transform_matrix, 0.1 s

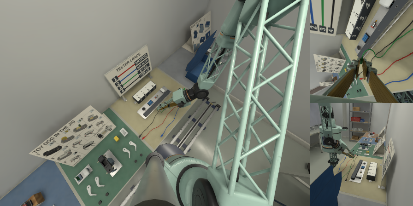R 288 422 138, -55 47 -69, 35 -61 -71, 11. Base. Head 42 66. Camera 24 250 940, 30 27 -91, 67 -74 0
matrix: 0.755 0.354 -0.552 0.288 0.633 -0.612 0.474 0.422 -0.170 -0.707 -0.686 0.138; gripper: 0.011
base: 0.000 0.000 0.000
head: 0.732 1.154

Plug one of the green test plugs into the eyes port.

matrix: 0.759 0.435 -0.484 0.314 0.651 -0.514 0.558 0.428 -0.006 -0.739 -0.674 0.141; gripper: 0.000
head: 0.730 1.151
